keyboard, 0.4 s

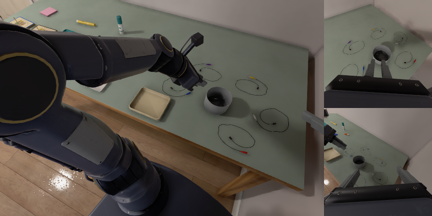R 377 314 207, -6 50 86, 93 -29 24, 110. L 130 438 395, 66 71 26, 36 0 -93, 18. Camera 604, 0 84 55, 100 0 0

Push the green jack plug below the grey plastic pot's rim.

esc
